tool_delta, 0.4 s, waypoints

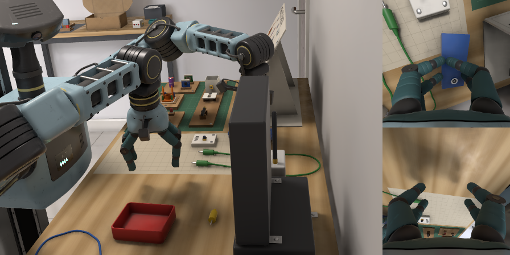R -119 445 909, 0 98 17, -100 0 -1, 75, tips 19 -46 131, 19 46 131, -19 46 131, -19 -46 131. L 110 479 1092, -4 98 22, 44 -18 88, 0, tips 19 7 123, 19 -9 125, -19 -13 126, -19 39 132. Base. Camera 517, -3 39 92, 100 9 0

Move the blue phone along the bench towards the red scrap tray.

R500500500500500500501t500500500i500501500m500501500r500499500 L497497511496503500500t500489492i500529477m500535474r500438464 B500500500
